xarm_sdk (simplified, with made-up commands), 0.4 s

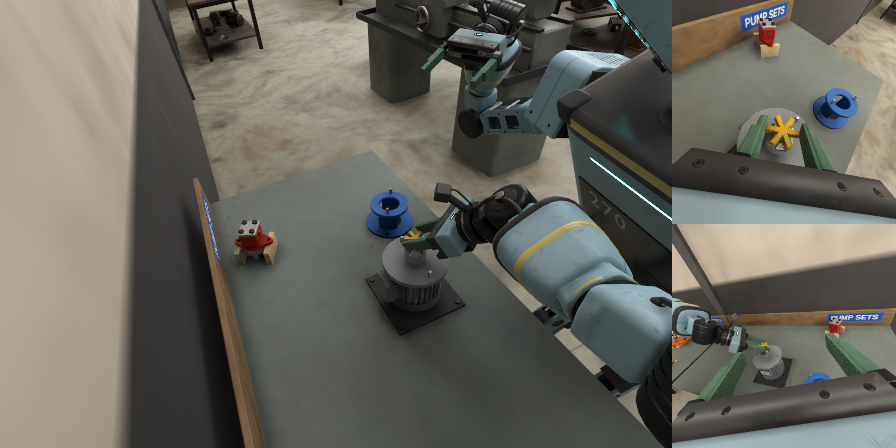R 319 -348 398, 80 52 -29, 55 -84 1, 110. L 471 -103 194, 52 -57 -64, -73 -68 1, 44. Base. Camera 660 361 715, -5 -72 -69, -98 18 -11
right.set_servo_cartesian([318.7, -348.3, 397.9, 177.7, -73.1, 35.3])
right.set_gripper_position(850)
left.set_servo_cartesian([470.6, -103.3, 194.1, 179.4, -50.2, -46.7])
left.set_gripper_position(342)
base.move(0.0, 0.0, 0.0)

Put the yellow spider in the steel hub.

right.set_servo_cartesian([318.7, -348.4, 397.9, 177.7, -73.1, 35.2])
left.set_servo_cartesian([470.3, -103.5, 175.4, 179.4, -50.2, -46.7])
left.set_gripper_position(311)
